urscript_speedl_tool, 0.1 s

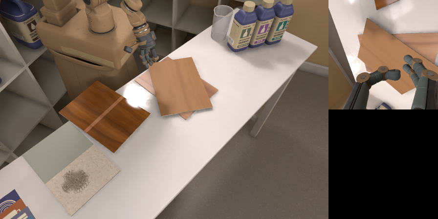R -35 655 686, 33 88 -34, -60 47 64, 11, tips 0 17 95, 10 43 123, -10 43 123. Camera 1650, 0 81 59, 100 0 0

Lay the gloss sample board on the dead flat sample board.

speedl(in_tool([0.077, 0.017, -0.020, -0.15, -0.07, -0.24]), a=5)
rq_move(226)
set_thumb([0.000, 0.000, 0.000])
set_index([0.000, 0.000, 0.000])
set_middle([0.000, 0.000, 0.000])
